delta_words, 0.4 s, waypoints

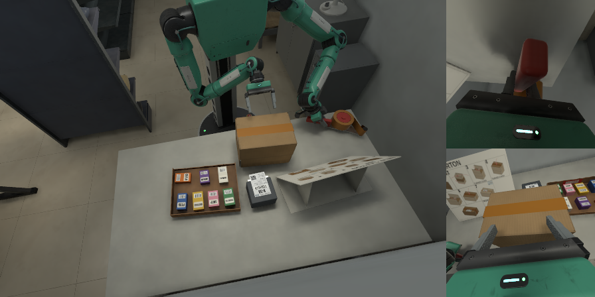R 130 822 708, 14 54 -83, -99 0 -17, 110. L 502 1030 762, 64 76 -15, 22 2 98, 22. Base. Camera 1066, -6 86 51, 100 7 0

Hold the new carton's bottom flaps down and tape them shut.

R left 1 L left 1 down 20 near 1 tipright 1 open 38 B500500500
